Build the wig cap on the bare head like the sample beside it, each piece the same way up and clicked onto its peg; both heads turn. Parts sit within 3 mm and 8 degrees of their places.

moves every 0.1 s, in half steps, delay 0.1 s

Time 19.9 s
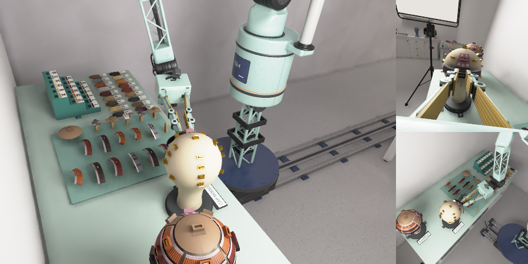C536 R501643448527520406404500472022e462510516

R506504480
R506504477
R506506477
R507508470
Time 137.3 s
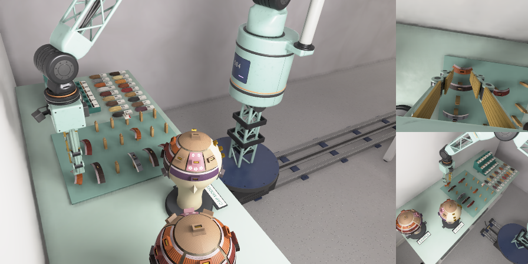C536 R414672434500600500449500586052e477510498

R497534500
R497540500
R497528500500502500460
R500516500500502500460
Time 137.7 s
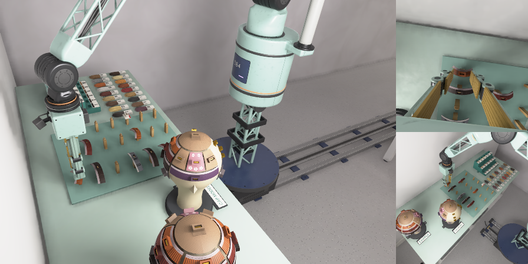C536 R414678434500600500449500586052e476516497

R500512500500500500460
R500504500499500501460
R500500500499500501470
hold
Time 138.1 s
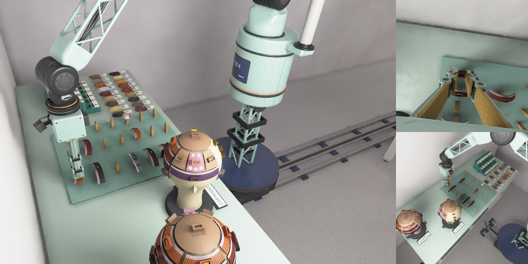C536 R414680434500600500449500586022e476517497

hold
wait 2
R500478500
R504454499499500499500
R524430496492502500500
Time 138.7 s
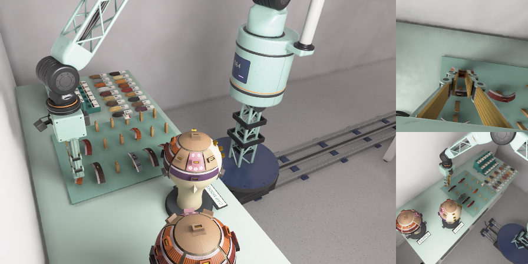C536 R414677434499600499449500586022e477513498

R545426495483504500500
R567422494480504500500
R576424493479504498500
R584430488482506498500
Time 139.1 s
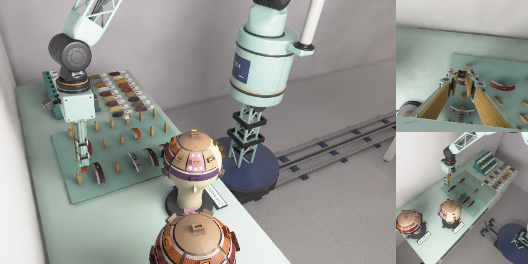C536 R425661433497599487452510587022e485489503

R586432488484506498500
R588434490486506500500
R588436490487504501500
R589436488487504501500
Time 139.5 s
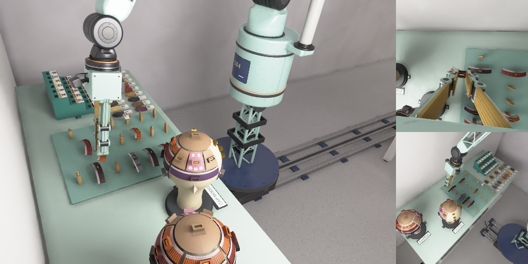C536 R443647431494596474455520587022e498470507

R589440488489506503500
R591440490490508504500
R591440490491506506500
R592442491493506507500
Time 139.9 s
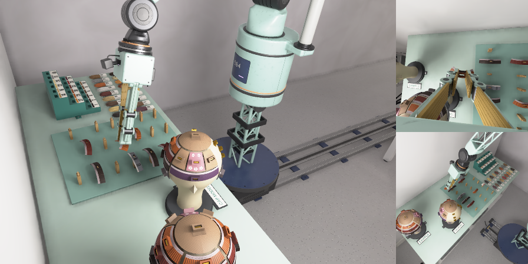C536 R462634429488593466459526587022e513455510

R592444491494508508500
R588448493494508508500
R585454496496506510500
R586458497496506510500
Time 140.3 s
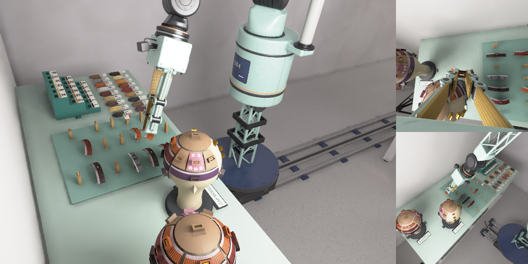C536 R481622427479590462462528588022e531443512

R593458498498508513500
R598464500500512517500
R610474504504514518500
R609482500505514523500
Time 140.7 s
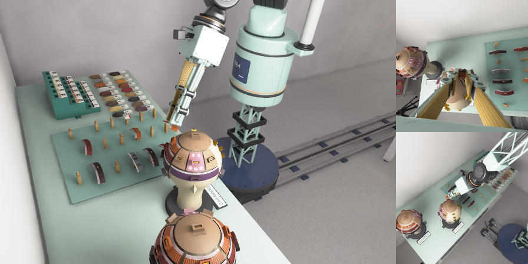C536 R500613426467586462465527590022e552436512

R595504500508514520500
R591518493511514520500
R589524491514516523500
R581532486518520524500
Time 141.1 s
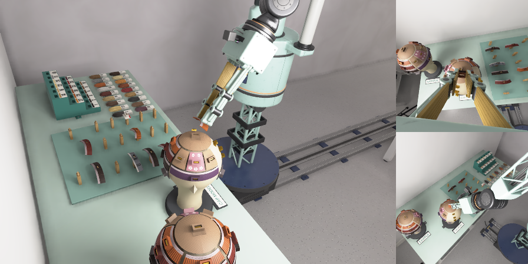C536 R521613426451582470472517594022e573440503

R565542484519520523500
R544544485517518520500
R511540489510512513500
R489532491504504507500
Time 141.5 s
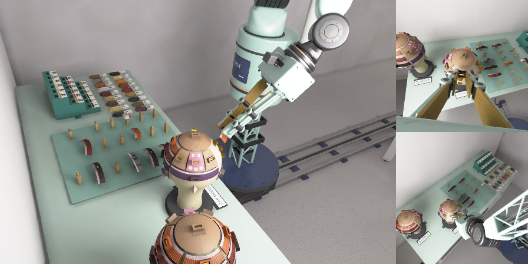C536 R533621423435575488484501599022e587454487

R487518496
hold
R500498500499500499500
hold
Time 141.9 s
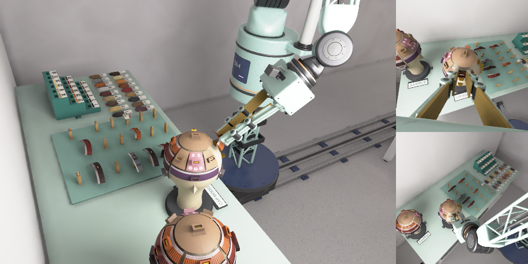C536 R531624422434574489484500599022e586456486

hold
hold
R494506500
R487512501
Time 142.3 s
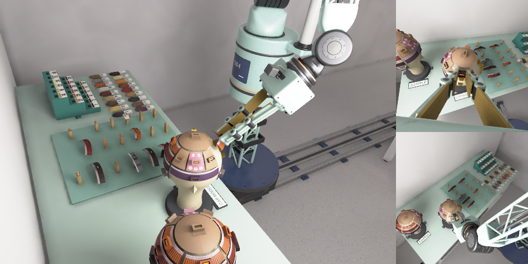C536 R531624422434575490484500599022e586456485

R486516500
R487514498
R486516497
R484518498
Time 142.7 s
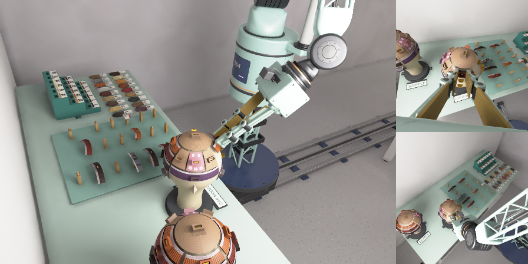C536 R528627422434575490485500599022e584459483

R483520497
R482524498
R480526497
hold
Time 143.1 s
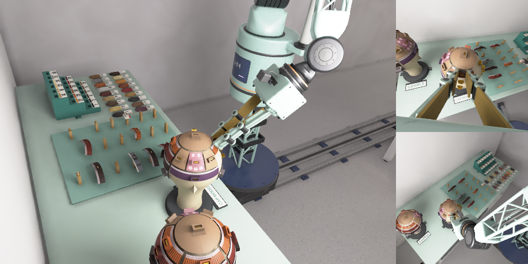C536 R527628422434574489484500599022e583460483

hold
R493512498
R503500500
R503498500
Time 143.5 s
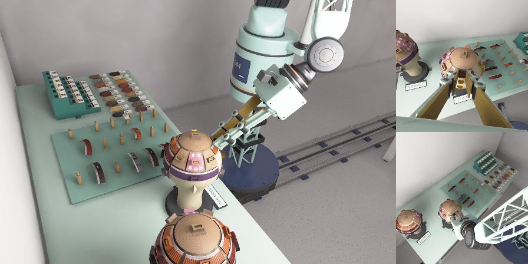C536 R527628422434574490485500599022e583459483

hold
R500498500
hold
R500498500500500500516
hold
R500500500
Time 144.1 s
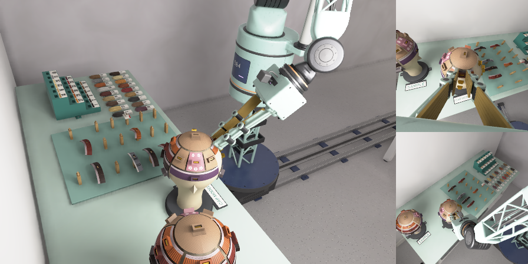C536 R527628422434574490484500599025e584459483

hold
hold
hold
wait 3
R507486504499498499500
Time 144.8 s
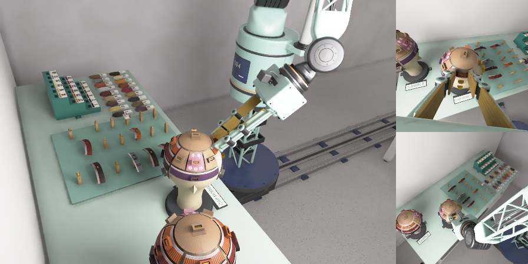C536 R527628422434574490484500599038e584459483

R508470511497494494500
R485450531492486486500
R454448550488482479514
R428454564489482477500
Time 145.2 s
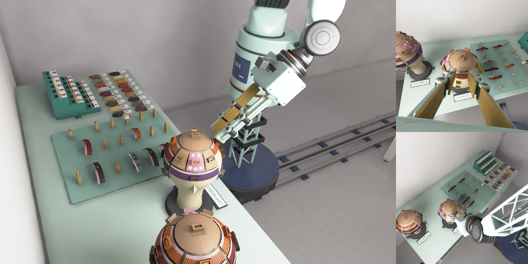C536 R524619427441578480476507597038e577446495

R420470564492484477500
R413492557497488477500
R409506552500492480500
R407520545502492482500
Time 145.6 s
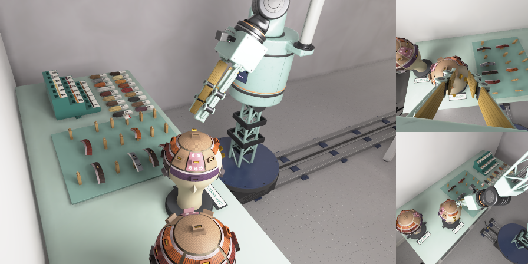C536 R506616439456585471468515594041e556436510

R406528547503492483500
R402534545503494483500
R402540540504494485500
R400542538503492486500
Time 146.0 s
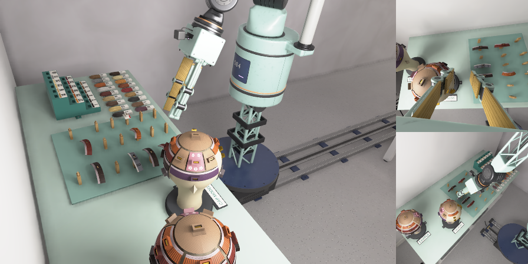C536 R485623449469591472465517592052e535439516

R402542537503492486500
R401544535504494487500
R402546534504492487500
R402548534506492489500
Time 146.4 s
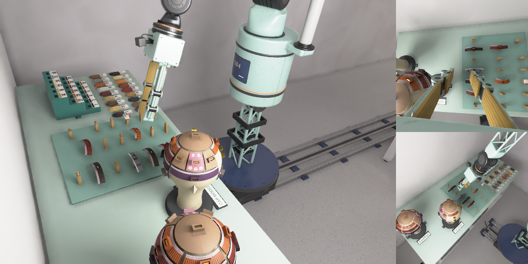C536 R464633456481594473461518590052e513447520

R401546533507494490500
R402548528509494492500
R403552533509494492500
R405556534510494493500
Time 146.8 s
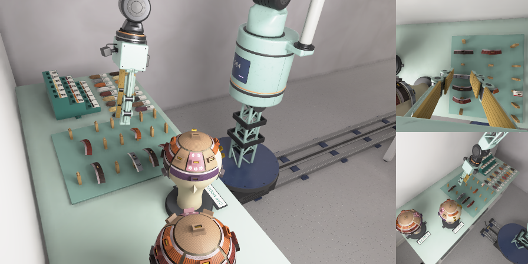C536 R443644464491597478458516589052e494459522

R406556530511492494500
R408560528513492496500
R409562530514494497500
R413566529516494499500
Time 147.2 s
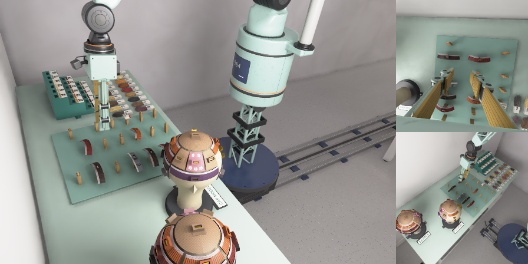C536 R423656470499599488453510588052e477475523

R420570524517494500500
R438568519516494502500
R462558509511496503500
R486536503507498504500
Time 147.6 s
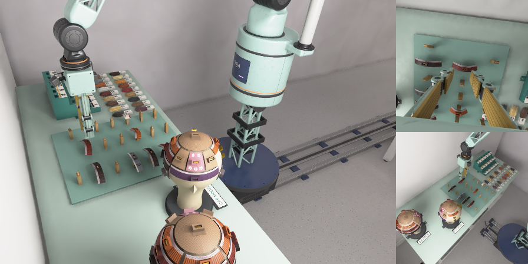C536 R410670475502600499450502586052e467493520

R499516499
hold
hold
hold
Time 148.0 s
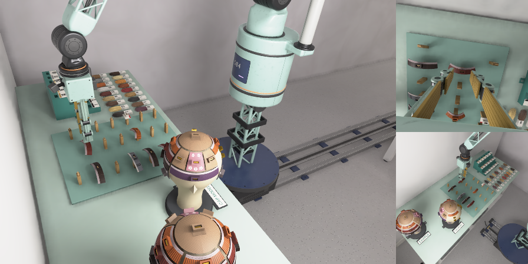C536 R409672475500600500449500586052e467495519

hold
R499516499
R499532499
R499538499
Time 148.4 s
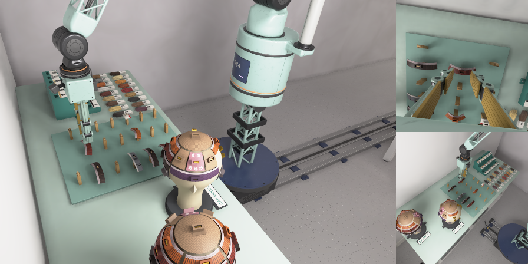C536 R409675475500600500449500586052e466497518

R501530499500500500460
R501518499500500500460
R500510500500500500460
R500502500499500501460
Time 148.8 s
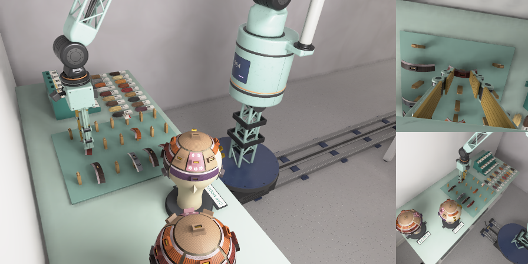C536 R409680474500600500449500586036e465501517

R501500501499500501464
hold
R500500500
hold
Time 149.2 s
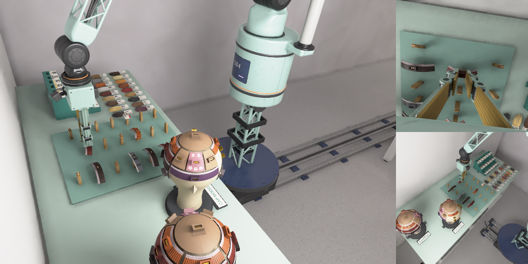C536 R409680475500600499449500586022e465500518

hold
R500478500
R504452499
R520428492494502503500
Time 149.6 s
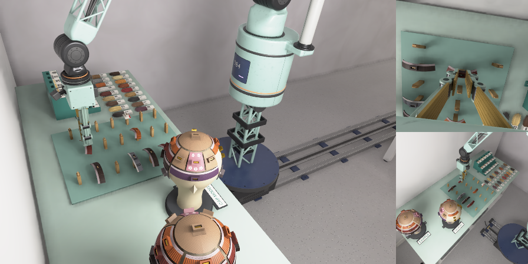C536 R409675474500600499449500586022e467496518

R541420482487506504500
R561420474483508505500
R573424468482508507500
R580432464484508507500
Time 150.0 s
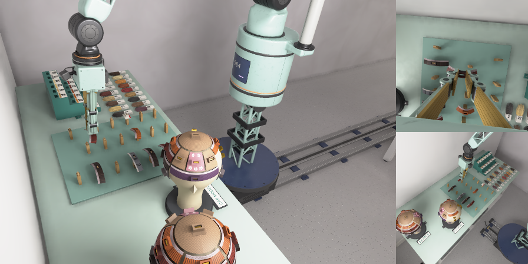C536 R421658469493599488454508588022e478477521

R585434464486508505500
R585436464487506507500
R587440463489506506500
R588442462489506506500
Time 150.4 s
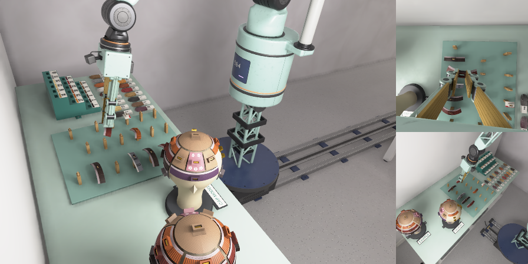C536 R439645462485596478458514590022e494460521

R588442462490504507500
R588442462490504510500
R588446462491506508500
R583452464491506508500
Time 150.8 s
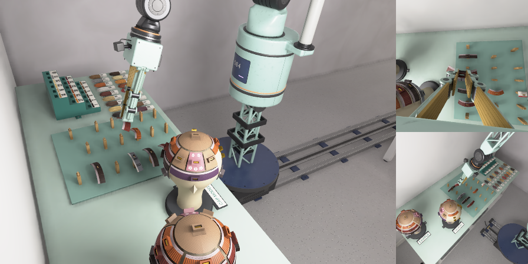C536 R459632454476593472461517590022e512448519

R580454467494504508500
R581452466493502510500
R588454464491504511500
R594456465493504513500
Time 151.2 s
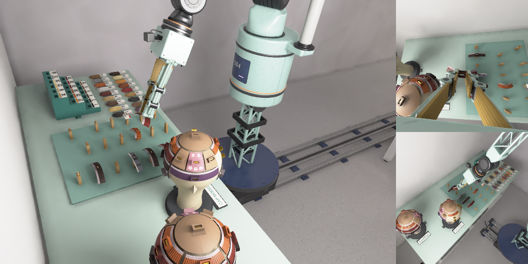C536 R476622447468589467462520590022e529440517

R597456465493504513500
R598462466494504514500
R598466463493504515500
R602478465496506515500
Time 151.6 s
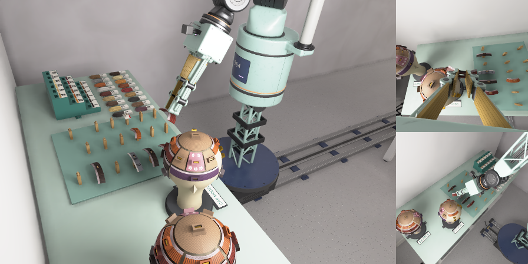C536 R497614440457583464463520591022e550435514

R601488466496506515500
R599500470497506517500
R594514473498506518500
R589526474501508521500
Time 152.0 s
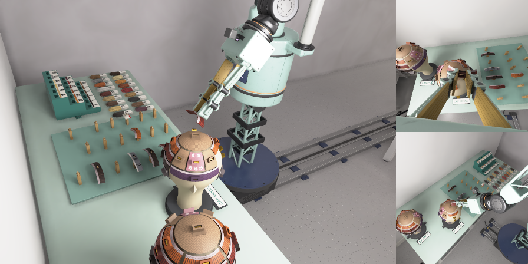C536 R518613434445576464465518592022e570438504

R587540474504510524500
R584548477505512526500
R571552476505516528500
R556552474505518531500
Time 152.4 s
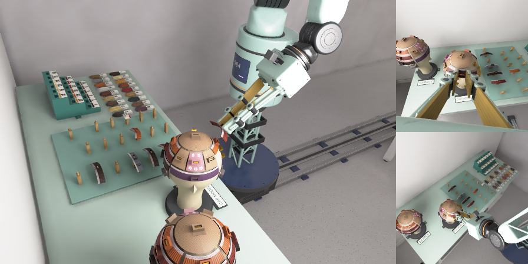C536 R536622429430566473472509595022e593454487

R537546472507520533500
R517536475507518530500
R495528483503512520500
R479524490500506511500
